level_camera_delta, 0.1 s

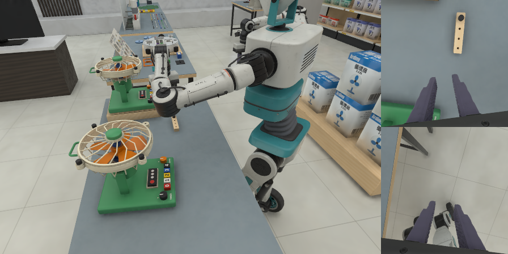R 307 545 1343, 0 100 0, 96 0 29, 38. L -129 565 956, 1 100 -1, 92 0 38, 32. Base. Camera 756, -1 59 81, 100 2 0

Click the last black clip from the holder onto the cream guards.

R500500500500500500500 L504536552501508500500 B500500500
